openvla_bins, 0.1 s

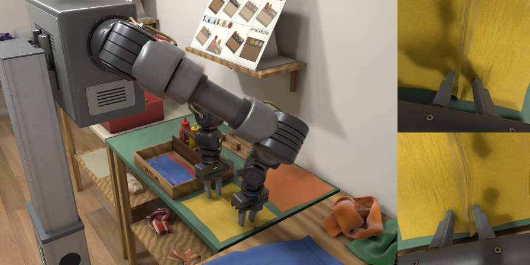R 153 281 1299, -6 83 56, 84 -26 47, 31. L 54 216 1441, 10 94 34, -84 26 -47, 31. Base. Camera 842, -3 -90 -44

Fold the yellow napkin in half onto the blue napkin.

128 128 128 129 128 128 56 128 128 128 128 128 128 55 128 128 128
